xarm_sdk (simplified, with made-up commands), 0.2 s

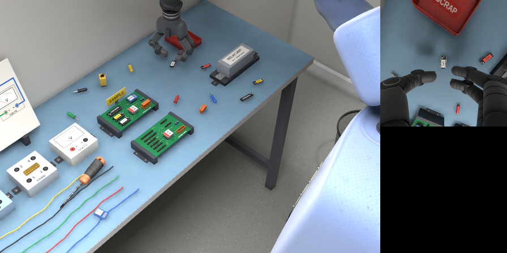R 947 -391 55, 1 -1 -100, -90 -44 0, 28, tips 0 -26 159, 15 25 161, -15 25 160. Base. Camera -119 744 1373, 44 -51 -74, -75 -66 1
arm.set_servo_cartesian([946.9, -391.0, 54.6, -179.9, -0.5, -63.9])
arm.set_gripper_position(159)
arm.move_thumb(0.0, -26.1, 158.5)
arm.move_index(15.2, 25.0, 160.6)
arm.move_middle(-15.2, 24.5, 160.0)
base.move(0.0, 0.0, 0.0)

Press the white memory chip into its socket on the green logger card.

arm.set_servo_cartesian([946.5, -391.6, 54.7, -179.9, -0.5, -63.9])
arm.set_gripper_position(161)
arm.move_thumb(0.0, -25.9, 158.5)
arm.move_index(15.2, 25.1, 160.5)
arm.move_middle(-15.2, 24.6, 160.0)
